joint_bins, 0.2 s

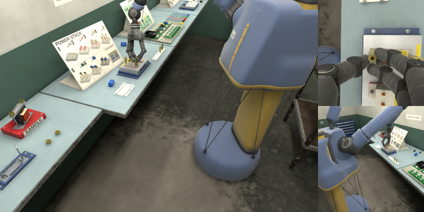R joints 131 31 -140 111 -32 28 -159, 738 -106 923, -1 34 -94, 87 -45 -17, 0, tips 0 -12 176, 15 14 178, -15 4 175. Torso joints 561. Base. Camera 753 1183 1579, -10 -77 -63, -99 11 3

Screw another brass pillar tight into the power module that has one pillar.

126 122 138 128 107 123 200 0 128 128 128 128 128 128 128 128 128 128 128 128 128
